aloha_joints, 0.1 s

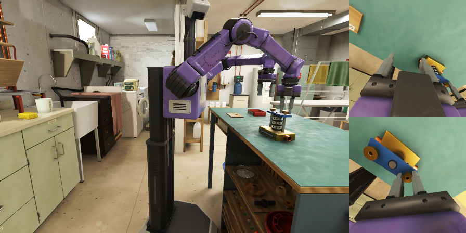R joints 139 -9 32 77 5 -76 167, 527 -1 146, 0 0 -100, 95 -31 0, 25. L joints 139 54 52 105 84 106 -129, 477 265 201, 0 -1 -100, 69 -72 0, 71. Torso joints 742. Base. Camera 260 -958 307, -28 93 -22, 96 29 0
[2.431, 0.936, 0.906, 1.829, 1.460, 1.850, -2.248, 0.75, 2.428, -0.153, 0.566, 1.351, 0.086, -1.321, 2.918, 0.27, 0.742, 0.000, 0.000, 0.000]

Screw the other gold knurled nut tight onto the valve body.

[2.429, 0.934, 0.906, 1.827, 1.461, 1.849, -2.248, 0.75, 2.421, -0.147, 0.571, 1.349, 0.075, -1.322, 2.888, 0.39, 0.742, 0.000, 0.000, 0.000]
